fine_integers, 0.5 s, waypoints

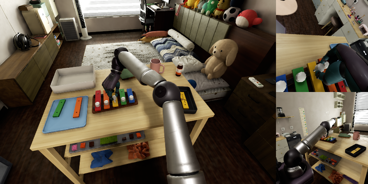R 580 259 87, 0 0 -100, -82 57 1, 9, tips 16 30 124, 15 64 125, 7 45 62, -10 43 56, -22 41 51. Camera 27 151 612, 74 -4 -67, -5 -100 0
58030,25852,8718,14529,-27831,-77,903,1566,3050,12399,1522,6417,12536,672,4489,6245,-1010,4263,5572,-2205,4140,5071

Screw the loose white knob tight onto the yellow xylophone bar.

58224,25845,7462,15264,-27431,-36,0,1590,4045,12150,1684,5357,12189,671,4495,6242,-1058,4218,5616,-2151,4140,5159
